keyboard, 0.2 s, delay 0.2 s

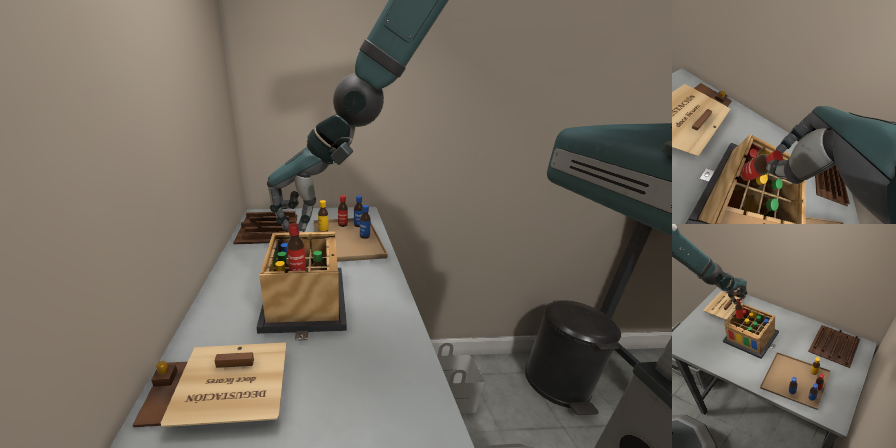R -80 240 525, 0 100 0, -98 0 21, 7, tips 17 30 125, 16 60 126, 6 44 68. Base. Camera 1254, 0 42 91, 100 1 0

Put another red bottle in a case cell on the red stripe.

> d1 f25 x7
